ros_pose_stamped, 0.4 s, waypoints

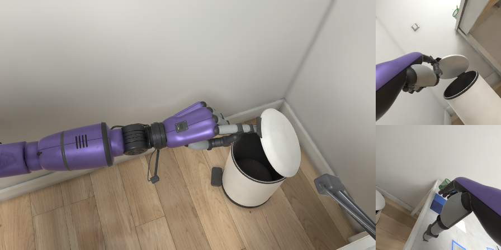R 959 -34 848, 21 0 -98, 98 0 21, 168, tips 26 -19 216, 37 182 218, 7 183 219, -22 184 213, -49 181 180. L 902 436 433, 76 -5 -65, -64 13 -75, 0, tips 57 -136 165, 51 -192 212, 9 -70 112, -17 -66 103, -38 -66 95. Camera 581 31 1348, 19 47 -86, 94 -35 1
right_pose: {position: {x: 0.9587, y: -0.0341, z: 0.8479}, orientation: {x: 0.704, y: 0.703, z: 0.073, w: 0.073}}
right_gripper: {position: 0.1680}
right_thumb: {thumb_x: 0.0262, thumb_y: -0.0185, thumb_z: 0.2162}
right_index: {index_x: 0.0369, index_y: 0.1824, index_z: 0.2183}
right_middle: {middle_x: 0.0069, middle_y: 0.1831, middle_z: 0.2193}
right_ring: {ring_x: -0.0219, ring_y: 0.1838, ring_z: 0.2128}
right_little: {little_x: -0.0491, little_y: 0.1807, little_z: 0.1800}
left_pose: {position: {x: 0.9020, y: 0.4364, z: 0.4328}, orientation: {x: -0.590, y: 0.691, z: -0.291, w: 0.298}}
left_gripper: {position: 0.0000}
left_thumb: {thumb_x: 0.0571, thumb_y: -0.1365, thumb_z: 0.1653}
left_index: {index_x: 0.0505, index_y: -0.1923, index_z: 0.2123}
left_middle: {middle_x: 0.0093, middle_y: -0.0704, middle_z: 0.1118}
left_ring: {ring_x: -0.0170, ring_y: -0.0655, ring_z: 0.1028}
left_little: {little_x: -0.0385, little_y: -0.0660, little_z: 0.0951}

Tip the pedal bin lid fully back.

right_pose: {position: {x: 0.9589, y: -0.0340, z: 0.8474}, orientation: {x: 0.704, y: 0.703, z: 0.073, w: 0.073}}
left_pose: {position: {x: 0.9838, y: 0.3952, z: 0.4713}, orientation: {x: -0.589, y: 0.689, z: -0.289, w: 0.308}}
left_thumb: {thumb_x: 0.0567, thumb_y: -0.1363, thumb_z: 0.1652}
left_index: {index_x: 0.0501, index_y: -0.1932, index_z: 0.2126}
left_middle: {middle_x: 0.0093, middle_y: -0.0708, middle_z: 0.1114}
left_ring: {ring_x: -0.0171, ring_y: -0.0656, ring_z: 0.1027}
left_little: {little_x: -0.0382, little_y: -0.0658, little_z: 0.0948}
